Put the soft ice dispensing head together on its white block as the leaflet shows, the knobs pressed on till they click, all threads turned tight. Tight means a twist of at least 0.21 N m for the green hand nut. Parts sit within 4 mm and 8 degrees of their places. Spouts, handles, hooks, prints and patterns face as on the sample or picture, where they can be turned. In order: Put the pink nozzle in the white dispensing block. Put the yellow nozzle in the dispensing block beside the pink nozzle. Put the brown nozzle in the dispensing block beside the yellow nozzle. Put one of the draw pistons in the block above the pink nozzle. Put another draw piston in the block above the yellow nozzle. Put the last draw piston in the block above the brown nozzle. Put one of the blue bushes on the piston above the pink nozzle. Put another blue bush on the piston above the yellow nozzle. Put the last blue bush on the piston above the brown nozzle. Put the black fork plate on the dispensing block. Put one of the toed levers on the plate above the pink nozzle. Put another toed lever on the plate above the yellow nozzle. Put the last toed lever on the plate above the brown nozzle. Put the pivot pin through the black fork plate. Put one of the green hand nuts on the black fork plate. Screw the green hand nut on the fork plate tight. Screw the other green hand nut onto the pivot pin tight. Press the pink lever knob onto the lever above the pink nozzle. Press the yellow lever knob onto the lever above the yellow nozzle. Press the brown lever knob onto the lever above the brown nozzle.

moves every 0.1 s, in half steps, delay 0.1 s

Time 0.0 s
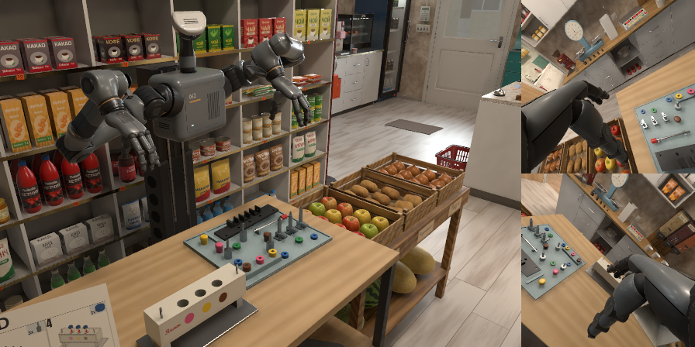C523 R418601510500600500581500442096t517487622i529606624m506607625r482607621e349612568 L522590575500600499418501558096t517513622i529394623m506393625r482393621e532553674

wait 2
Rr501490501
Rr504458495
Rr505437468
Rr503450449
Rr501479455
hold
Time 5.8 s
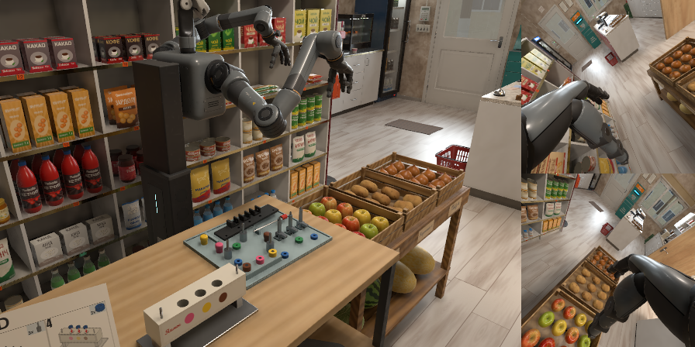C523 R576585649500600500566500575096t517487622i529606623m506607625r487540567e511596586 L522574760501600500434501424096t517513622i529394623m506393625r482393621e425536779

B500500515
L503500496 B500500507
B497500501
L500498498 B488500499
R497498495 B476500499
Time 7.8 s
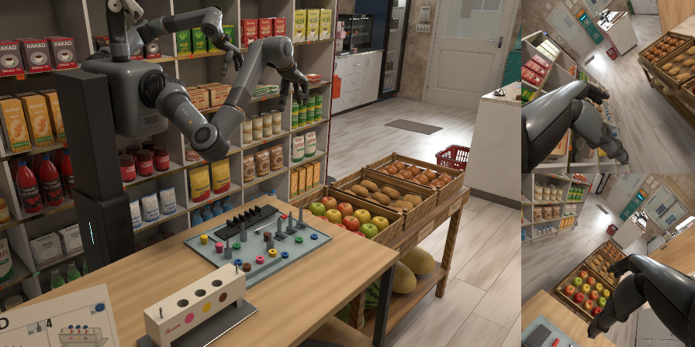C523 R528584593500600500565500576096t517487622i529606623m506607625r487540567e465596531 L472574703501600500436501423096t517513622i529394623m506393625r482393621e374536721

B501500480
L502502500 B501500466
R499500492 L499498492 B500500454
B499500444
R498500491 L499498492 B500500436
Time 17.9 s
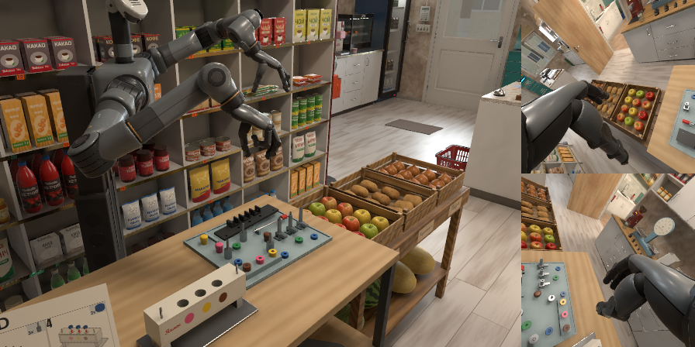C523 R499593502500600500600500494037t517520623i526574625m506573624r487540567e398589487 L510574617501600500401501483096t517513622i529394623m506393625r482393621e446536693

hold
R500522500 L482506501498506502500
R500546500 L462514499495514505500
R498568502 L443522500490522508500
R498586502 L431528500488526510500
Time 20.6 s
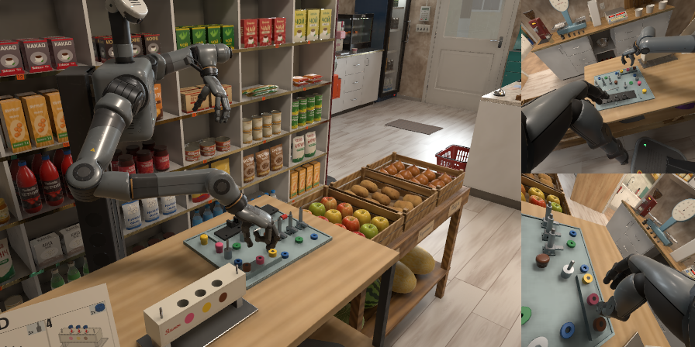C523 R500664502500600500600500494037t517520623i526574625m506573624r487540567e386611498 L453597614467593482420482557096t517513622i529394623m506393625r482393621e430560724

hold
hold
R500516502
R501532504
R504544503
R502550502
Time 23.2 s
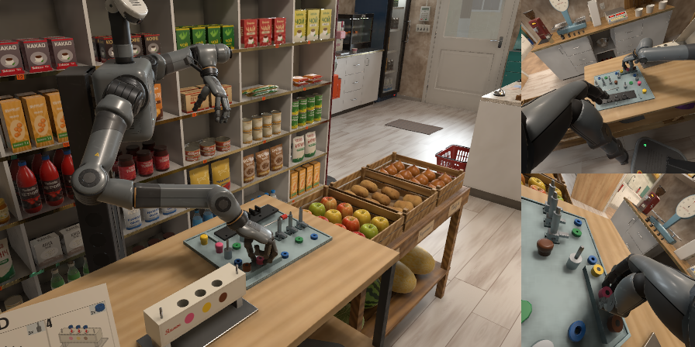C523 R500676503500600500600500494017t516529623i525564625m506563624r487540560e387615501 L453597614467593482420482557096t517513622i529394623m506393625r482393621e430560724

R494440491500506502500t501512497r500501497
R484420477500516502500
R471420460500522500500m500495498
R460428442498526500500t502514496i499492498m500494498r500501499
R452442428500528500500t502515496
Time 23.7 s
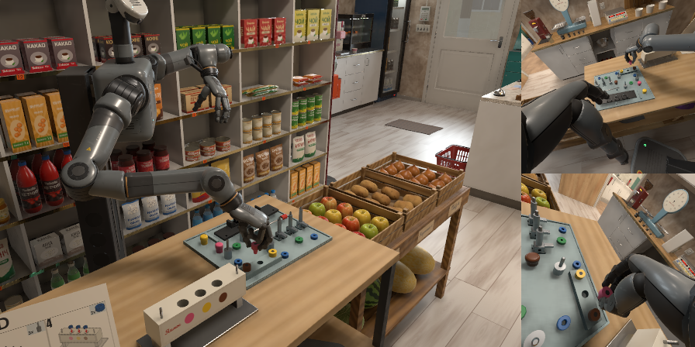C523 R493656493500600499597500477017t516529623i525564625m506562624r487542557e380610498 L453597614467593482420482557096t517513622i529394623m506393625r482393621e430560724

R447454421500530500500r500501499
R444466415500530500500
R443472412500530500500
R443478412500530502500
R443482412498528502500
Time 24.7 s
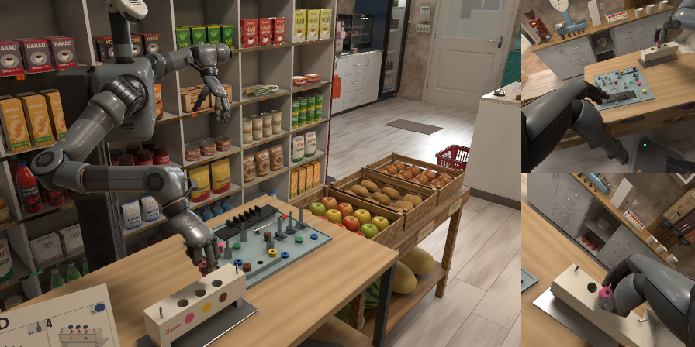C523 R461646446500600499571500429017t516530623i525564625m506563624r486543556e363605503 L453597614467593482420482557096t517513622i529394623m506393625r482393621e430560724

R455510433500524500500e495502503
R465512449500518500500
R478516465498510500500
R487514479
hold
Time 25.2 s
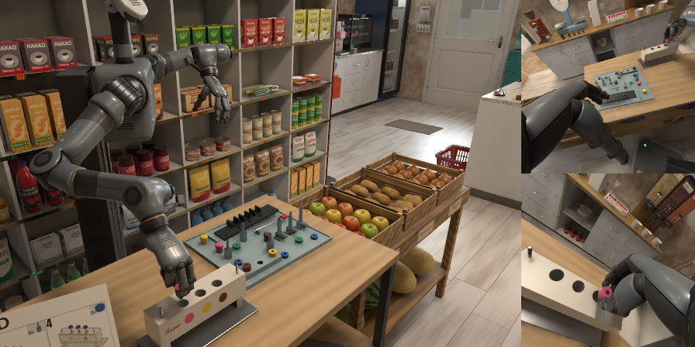C523 R454649435500600499562499422017t516530623i525564625m506563624r486542556e363606503 L453597614467593482420482557096t517513622i529394623m506393625r482393621e430560724

hold
hold
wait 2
R504500501500500498500
R508502499501500496500
R508504499501500496500
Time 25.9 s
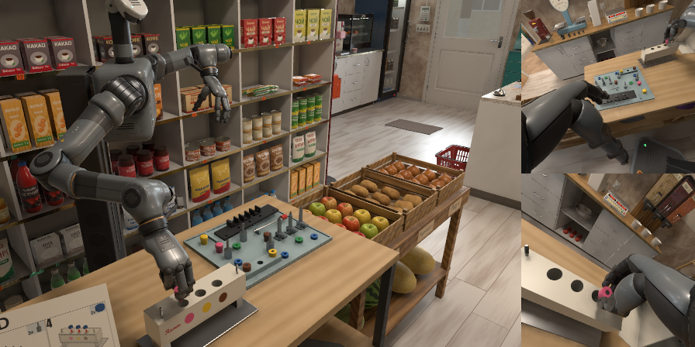C523 R455650435502600499562498422017t516530623i525564625m506563624r486542556e363606503 L453597614467593482420482557096t517513622i529394623m506393625r482393621e430560724

R504504501
R500506500
R500508500
R500510500
R500510500
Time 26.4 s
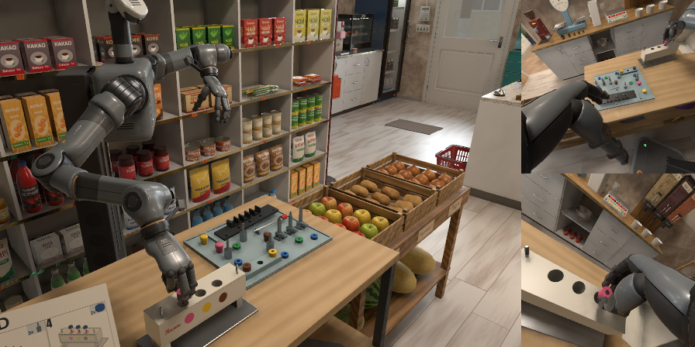C523 R456652435502600499562498422017t516530623i525564625m506563624r486542556e363607504 L453597614467593482420482557096t517513622i529394623m506393625r482393621e430560724

R500508502
R500508502
R500510500
R500510500
R500508500
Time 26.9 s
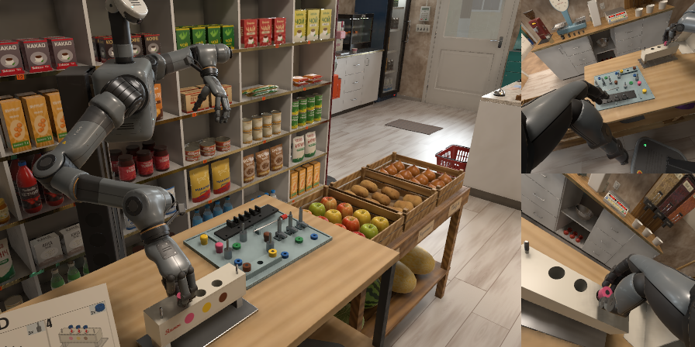C523 R456655435502600499562498422017t516530623i525564625m506563624r486543556e364608504 L453597614467593482420482557096t517513622i529394623m506393625r482393621e430560724

R500508500
R500508500
hold
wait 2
Rt501507499i500495499m500497499
Rt500499500i500499500m500499500
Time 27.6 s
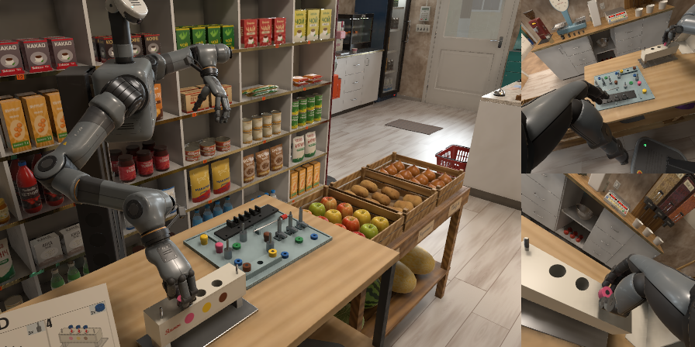C523 R456656435502600499562498422017t516530623i525564625m506563624r486542556e364609505 L453597614467593482420482557096t517513622i529394623m506393625r482393621e430560724

Ri500501500m500501500
Rt500499500i500502500m500502500
Rt500499500i500503500m500503500
Rt500498500i500503500m500503500
Rt500493500i501506500m500507500r500499504
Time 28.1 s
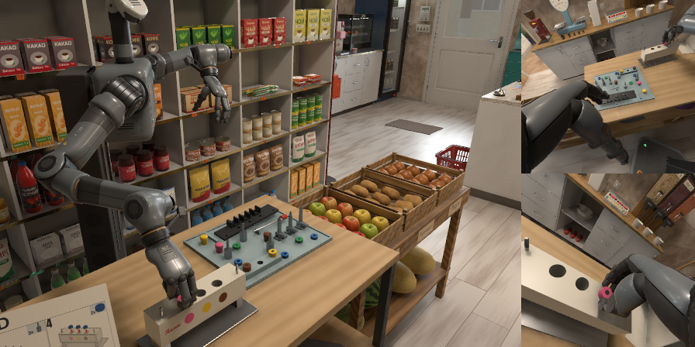C523 R456656435502600499562498422023t516527624i525567625m506566625r486543556e364609505 L453597614467593482420482557096t517513622i529394623m506393625r482393621e430560724

Rt501492500r500499505
Rt501492500r500499505
Rt501496500r500499506
Rt500501500r500499505
Rr500499504
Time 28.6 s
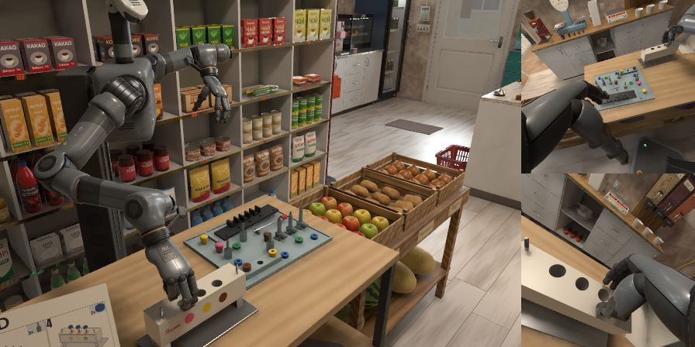C523 R456656435502600499562498422037t517519624i526572625m506572625r487541564e364609505 L453597614467593482420482557096t517513622i529394623m506393625r482393621e430560724

R503490505
R508470512r500500501
R521458530t500501500
R537456554
R550464572t500499500i500501500m500501500
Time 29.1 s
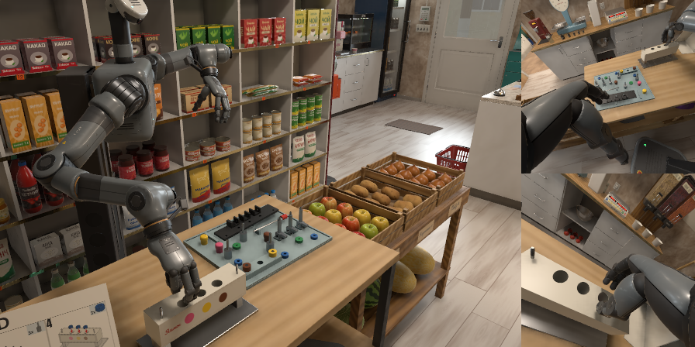C523 R459650440502600499562498422035t517521624i526572625m506572625r487540567e364608504 L453597614467593482420482557096t517513622i529394623m506393625r482393621e430560724

R556476581502500502500t500499500
R560488584m500501500
R560494584e532508490
R560500584
R558504586
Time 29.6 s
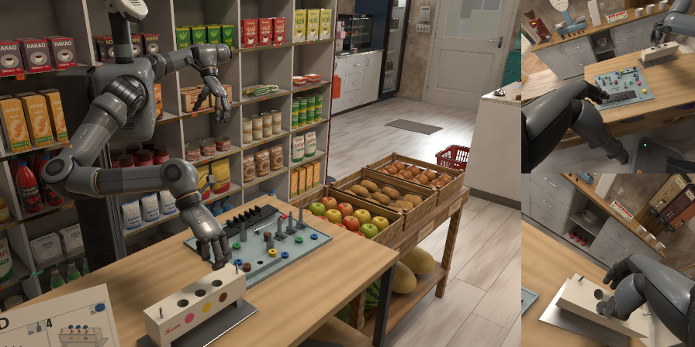C523 R474645462501600499562499422036t517520624i526573625m506573625r487540567e372611502 L453597614467593482420482557096t517513622i529394623m506393625r482393621e430560724

R559506586
R560510584500500502500
R560516584
R560520584e561514499
R558524584502500500500
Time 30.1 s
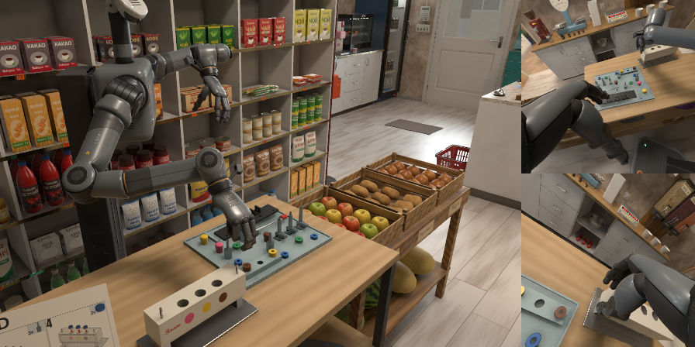C523 R491648485501600499562499421036t517520624i526573625m506573625r487540567e387616501 L453597614467593482420482557096t517513622i529394623m506393625r482393621e430560724

R556528581
R555534579
R553540575500500502500
R545546565
R533550551
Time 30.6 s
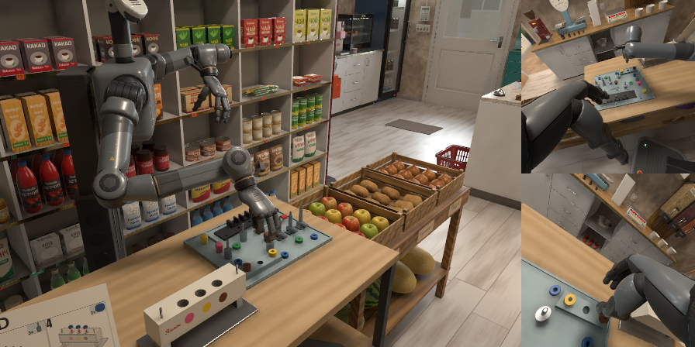C523 R507659507499600499562500421036t517520624i526573625m506573625r487540567e404622506 L453597614467593482420482557096t517513622i529394623m506393625r482393621e430560724

R521546532
R511538516
R503524505e502502500
R500512502
hold
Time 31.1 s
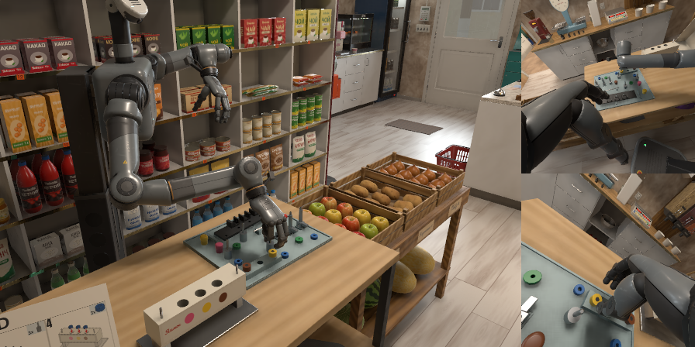C523 R510667512499600499562500421036t517520624i526573625m506573625r487540567e407625509 L453597614467593482420482557096t517513622i529394623m506393625r482393621e430560724

hold
hold
R498510500
R498524500502498500500
R498534500
R498534500
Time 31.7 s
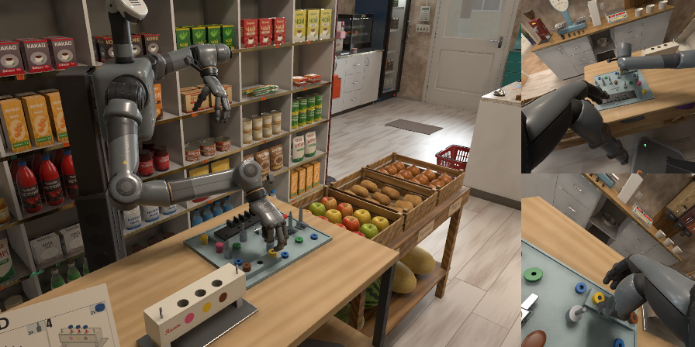C523 R510671512499600500562500422036t517520624i526573625m506573625r487540567e406625509 L453597614467593482420482557096t517513622i529394623m506393625r482393621e430560724

R498528500
R500522500t500503500i500496500m500497500
R500512500t500505500i499494500m500495500
R500504500t500505500i499493500m500495500
Rt500505500i499493500m500495500
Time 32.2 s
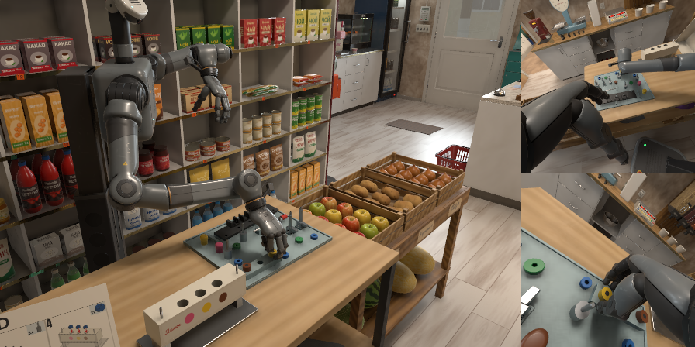C523 R510677512499600500563500422029t517524624i525569625m506569625r487540567e406626510 L453597614467593482420482557096t517513622i529394623m506393625r482393621e430560724

Rt500504500i499493500m500495500
R500500500t500504500i499493500m500495500
Rt500499500i500498499m500495500
Rm500495500
Rt500502499i500497499m500499499
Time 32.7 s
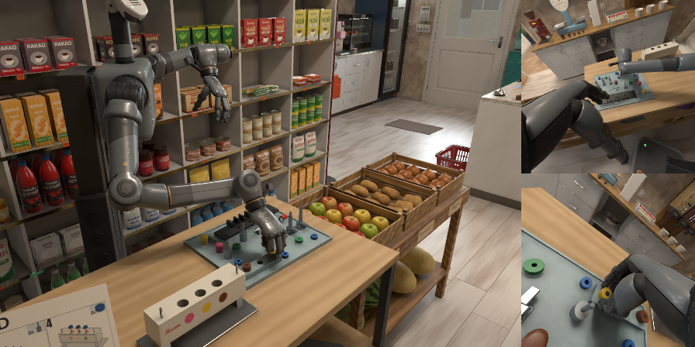C523 R510677512499600500563500422020t517526624i525562625m506562625r487540567e406626511 L453597614467593482420482557096t517513622i529394623m506393625r482393621e430560724

Rt501509498i499494499m500499499r500500499
Rt501514497i499492498m500497498r500500497
R500500500498500500500t501514497m500495498
Ri499492498r500500497
Rr500500497
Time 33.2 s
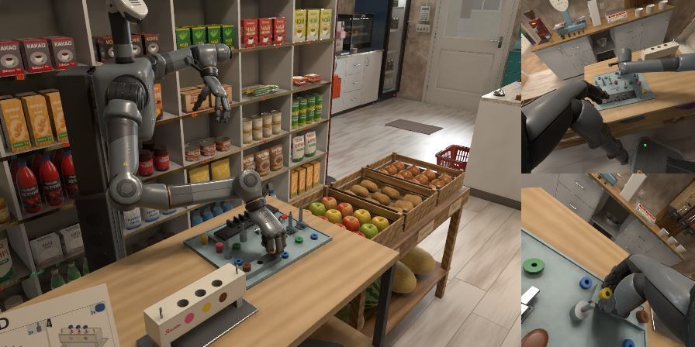C523 R510677512500600499563500422018t516528623i525561625m506562624r487540564e406626511 L453597614467593482420482557096t517513622i529394623m506393625r482393621e430560724

Rt502513497r500500497
Rr500500497
R500496500t502514497i499491497m500494498r500500497
R498476500
R496450497t502514496r500501498
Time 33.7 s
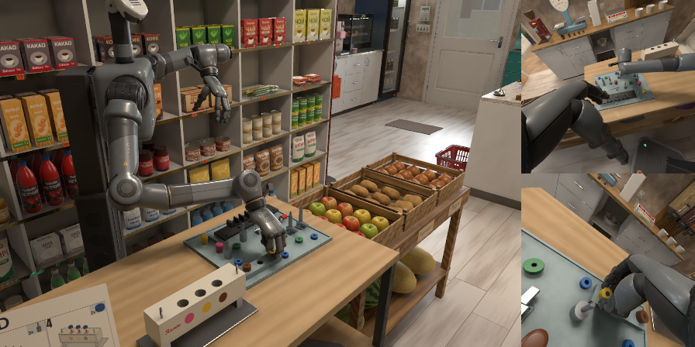C523 R510675512500600499562500422017t516528624i525561625m506562624r487540559e406626510 L453597614467593482420482557096t517513622i529394623m506393625r482393621e430560724

R489426484e492480476
R479414468t503515496r500501499e481472468
R467418449t503516496m500494497r500501499
R454430431i499490497m500493497r500501499
R448444419t502517495r500501499
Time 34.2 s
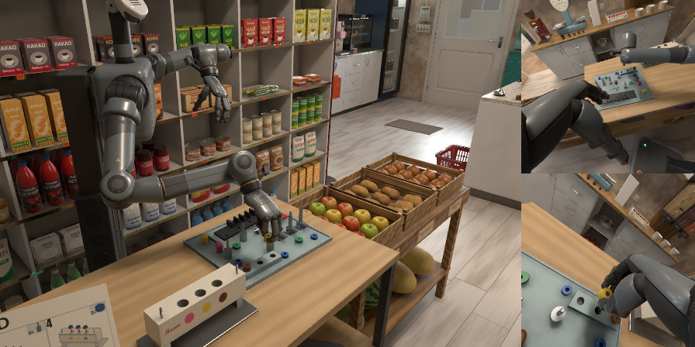C523 R504656503500600499563500422017t517528624i525561625m506561624r487542557e399620503 L453597614467593482420482557096t517513622i529394623m506393625r482393621e430560724

R444454415
R443466412500500500500
R441472410
R442478408e440474493
R442484408
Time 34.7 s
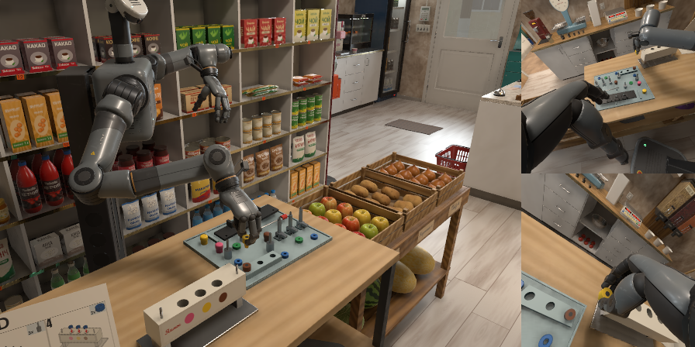C523 R487645477500600500563500422017t516528623i525561625m506561624r486543556e382613500 L453597614467593482420482557096t517513622i529394623m506393625r482393621e430560724

R440490406
R438494405
R440498408
R443504410
R449514422
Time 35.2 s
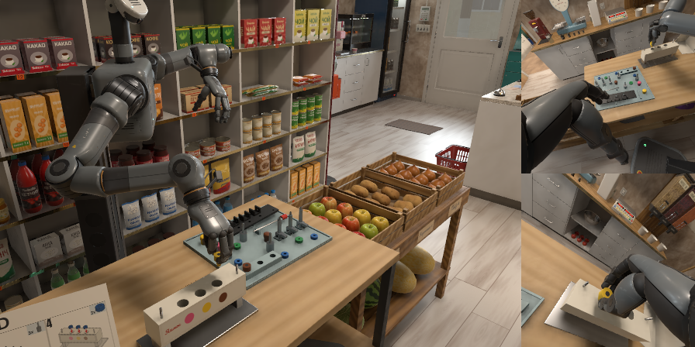C523 R472643455500600500563500422017t516528623i525561625m506561624r486543556e371609501 L453597614467593482420482557096t517513622i529394623m506393625r482393621e430560724

R461522438e484490501
R478530465
R494530489
R500520500
hold
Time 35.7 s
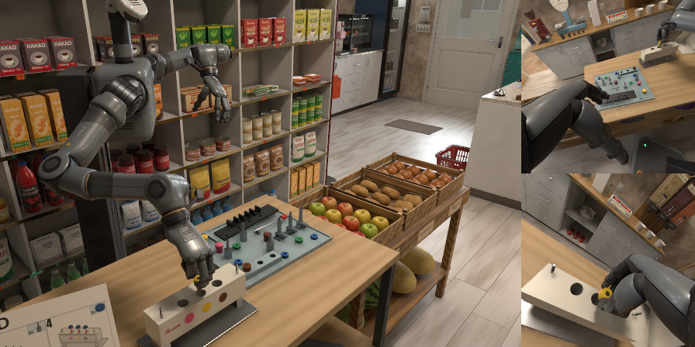C523 R465650443500600500563500422017t516528623i525561625m506561624r486543556e368609502 L453597614467593482420482557096t517513622i529394623m506393625r482393621e430560724

R500502502
hold
hold
R500500502503500496500
R500500502506500491500
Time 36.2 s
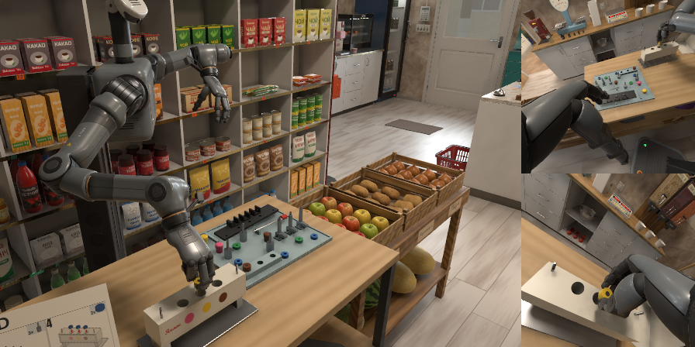C523 R465651444501600500563500422017t516528623i525561625m506561624r486543556e368609503 L453597614467593482420482557096t517513622i529394623m506393625r482393621e430560724

R498504502
R498506500
R500510500
R502510500
R500510500
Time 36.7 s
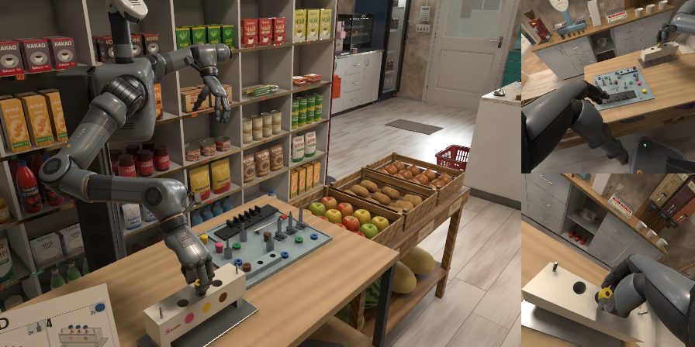C523 R465653444504600502563499422017t516528623i525561625m506561624r486543556e368610504 L453597614467593482420482557096t517513622i529394623m506393625r482393621e430560724

R500510500
R500510500
R500510500
R500510500
R500508500
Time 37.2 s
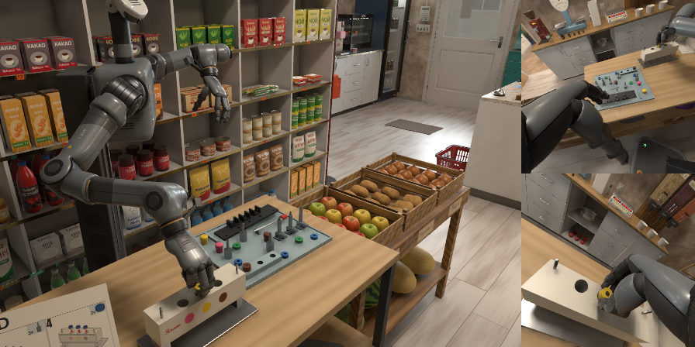C523 R465655444504600502563499422017t516528623i525561625m506561624r486543556e368611504 L453597614467593482420482557096t517513622i529394623m506393625r482393621e430560724

R500504500
hold
hold
Rt501509498i500494498m500497499
Rt500501500i500499500m500499500
Rt500499500i500501500m500501500
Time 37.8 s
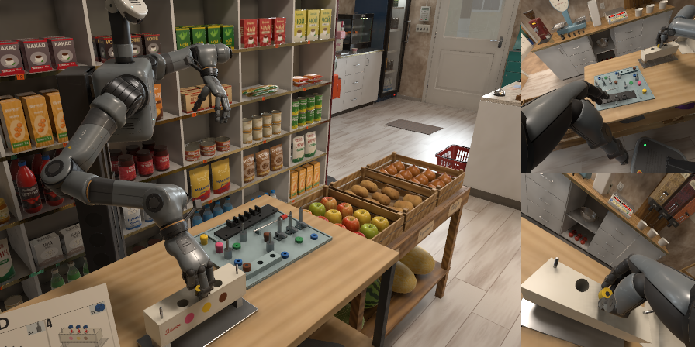C523 R465656444504600502563499422018t516527624i525561625m506562625r486543556e368612504 L453597614467593482420482557096t517513622i529394623m506393625r482393621e430560724

Rt500499500i500502500m500502500
Rt500499500i500502500m500502500
Rt500498500i500503500m500503500
Rt500493500i501510500m500508500r500499503
Rt501494500i501509499r500499505
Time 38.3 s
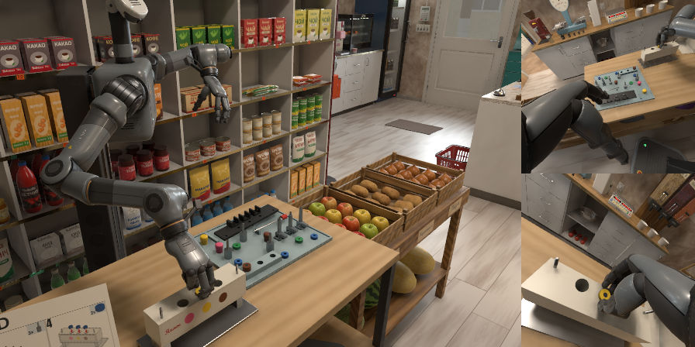C523 R465656444504600502563499422031t516522624i526569626m506569625r487542558e368612504 L453597614467593482420482557096t517513622i529394623m506393625r482393621e430560724

Rt501498500r500499505
Rm500502500r500499506
Ri500500499r500499505
Ri500499500r500499504
R499492504
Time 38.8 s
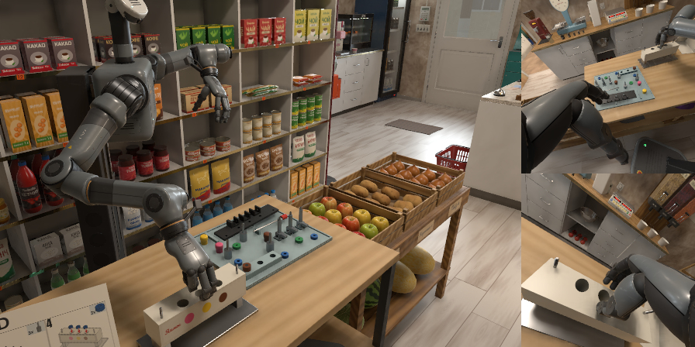C523 R465656444504600502563499422035t517521624i526572624m506572625r487540566e368612504 L453597614467593482420482557096t517513622i529394623m506393625r482393621e430560724

R502472511
R512456525
R526450549
R535462574500500502500t500499500i500501500m500501500
R543478587e515504495
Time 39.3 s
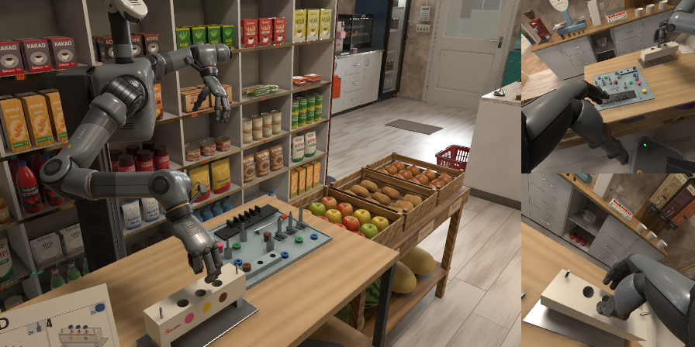C523 R471646456503600502562499422035t517521624i526572625m506573625r487540566e369611504 L453597614467593482420482557096t517513622i529394623m506393625r482393621e430560724

R546494592500500502500
R546508594500500502500
R544520591500500502500
R545528589500500502500
R543538585500500502500
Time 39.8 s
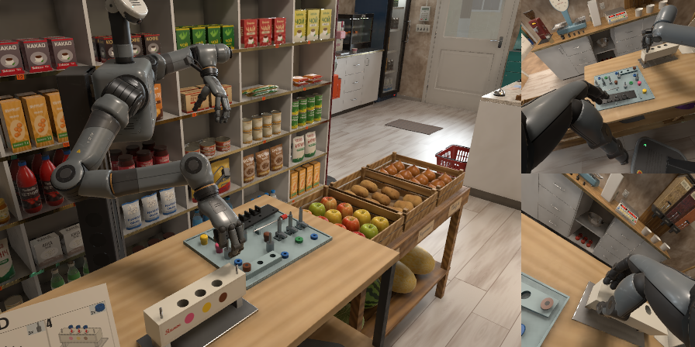C523 R482649479501600501562500422036t517520624i526573625m506573625r487540566e377616504 L453597614467593482420482557096t517513622i529394623m506393625r482393621e430560724

R539550576500500502500
R531558565500500502500e531520510
R524558549e523516510
R515554529
R508544514500500500500
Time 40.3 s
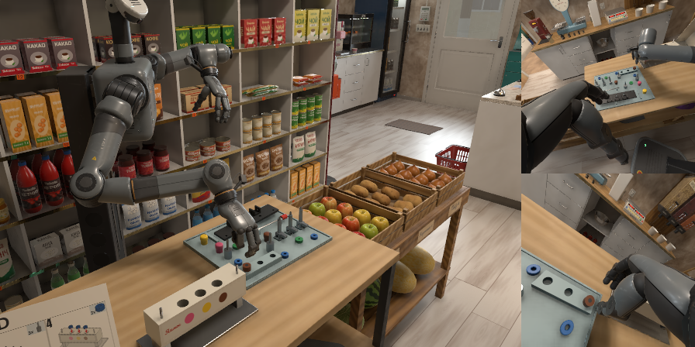C523 R490664494500600500562500422036t517520624i526573625m506573625r487540566e384621507 L453597614467593482420482557096t517513622i529394623m506393625r482393621e430560724

R503528507
R500512502
hold
R498500500
hold
R500506500
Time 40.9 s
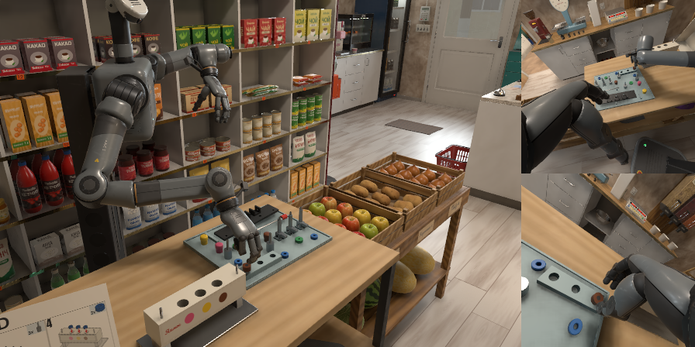C523 R490668495500600500562500422036t517520624i526573625m506573625r487540566e384622508 L453597614467593482420482557096t517513622i529394623m506393625r482393621e430560724

R500516498
R500526498500498502500
R500532498
R500532500
R500526500
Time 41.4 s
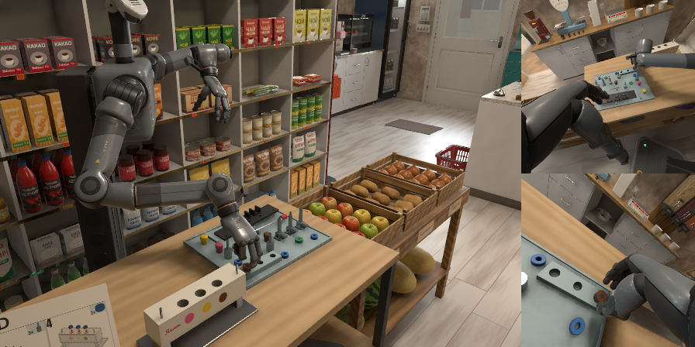C523 R490674494499600500563500422036t517520624i526573625m506573625r487540566e385624509 L453597614467593482420482557096t517513622i529394623m506393625r482393621e430560724

R498518500t500506500i500495500m500494500
R500508500
R500504500t500505500i500495500m500494500
Rt500505500i500495500m500494500
Rt500504500i500495500m500494500
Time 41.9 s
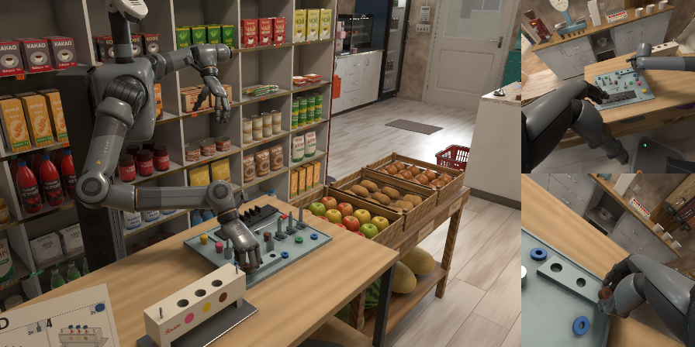C523 R490677494499600500563500422023t517527624i525567625m506565625r487540566e385624510 L453597614467593482420482557096t517513622i529394623m506393625r482393621e430560724

Rt500504500i500495500m500494500
Rt500501500i500499500m500499500
Rt500507498i500498499m500497498r500500499
Rt501514496i500495498m500495497r500500497
R500490500t501517495i499493498m500492497
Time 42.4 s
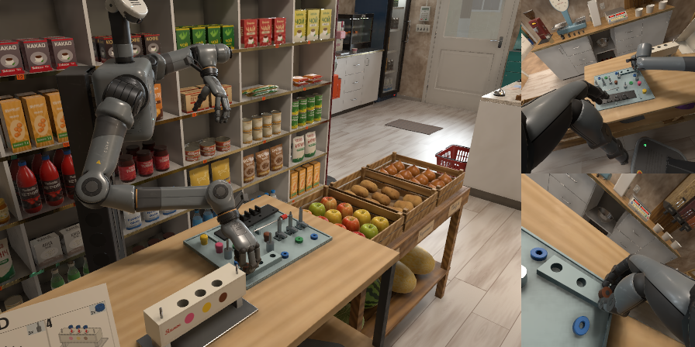C523 R490677494499600500563500422018t517529623i525564624m506563625r487540564e385624510 L453597614467593482420482557096t517513622i529394623m506393625r482393621e430560724

R500470500m500492497r500500497e498490489
R498446500i499492498r500500497e499486484
R498424498t502515496r500500497e499484484
R494414489r500500497e499480482
R487414471e494476479
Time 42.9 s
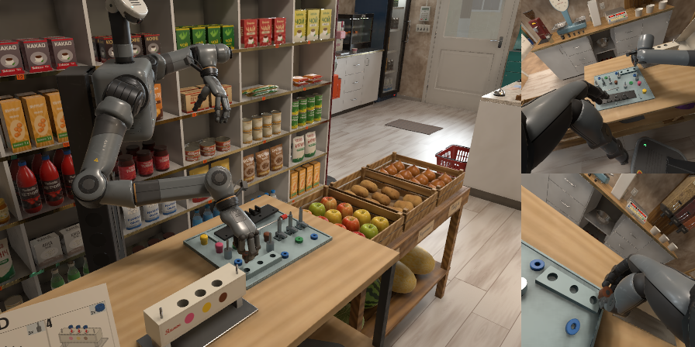C523 R489659493499600500563500422017t517530623i525564625m506562625r487540560e384621506 L453597614467593482420482557096t517513622i529394623m506393625r482393621e430560724

R479424449r500501497e485474481
R472440430e477474484
R468460419e472476487
R466474410r500501499e471478491
R466484410
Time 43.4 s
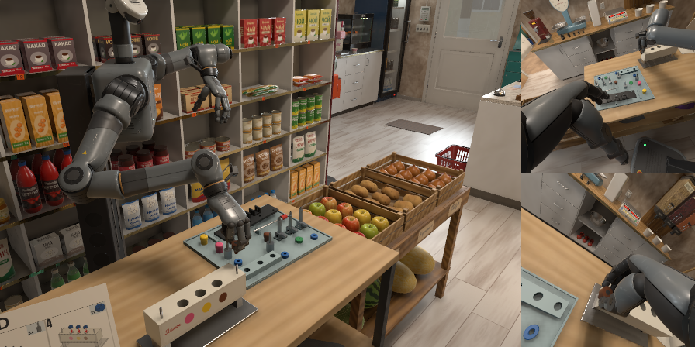C523 R482647475499600500563500422017t517530623i525564625m506562625r487541557e378614502 L453597614467593482420482557096t517513622i529394623m506393625r482393621e430560724

R464496410
R466506419
R472512430
R479516447
R488520467
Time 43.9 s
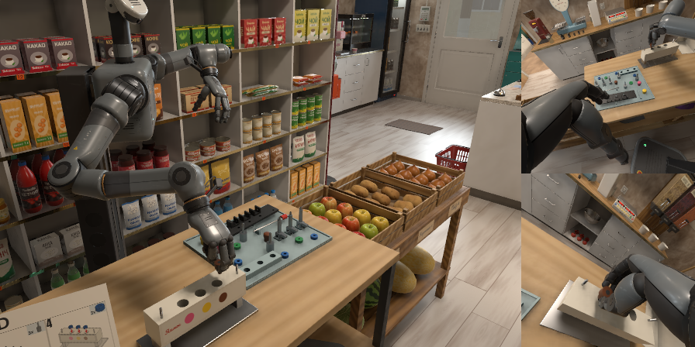C523 R474649454499600500563501422017t517530623i525564625m506562625r487542557e374612502 L453597614467593482420482557096t517513622i529394623m506393625r482393621e430560724

R493518482
hold
hold
hold
R500500500
hold
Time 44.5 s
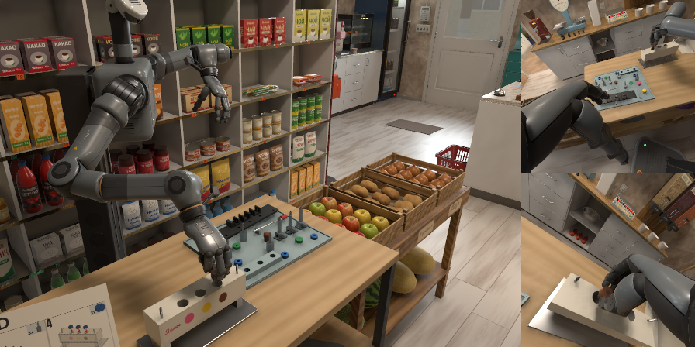C523 R473651452499600500563500422017t517530623i525564625m506562625r487542557e373612502 L453597614467593482420482557096t517513622i529394623m506393625r482393621e430560724

R502500502
R501500504500500498500
hold
R500500502
R500504502
R500510500
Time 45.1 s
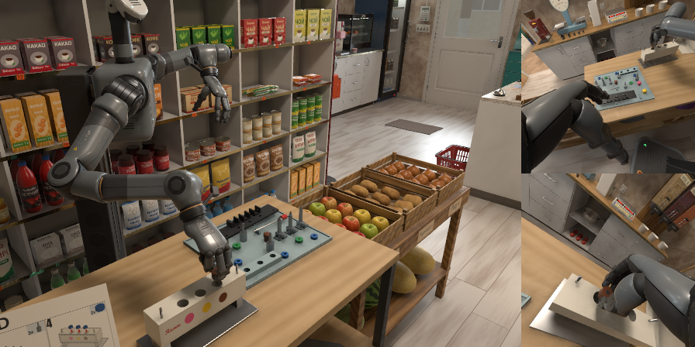C523 R474651453500600500563500422017t517530623i525564625m506562625r487542557e373612503 L453597614467593482420482557096t517513622i529394623m506393625r482393621e430560724

R500512500
R500512500
R500510500
R500510500
R500510500e498498500
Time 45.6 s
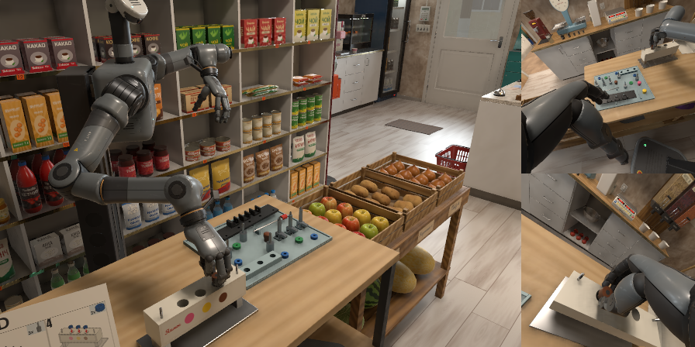C523 R473655453500600500563500422017t517530623i525564625m506562625r487542557e373613503 L453597614467593482420482557096t517513622i529394623m506393625r482393621e430560724

R500510500e496498499
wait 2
R500500500
hold
Rt502512497i499494498m500493497r500501500
Rt501505499i500498499m500497499
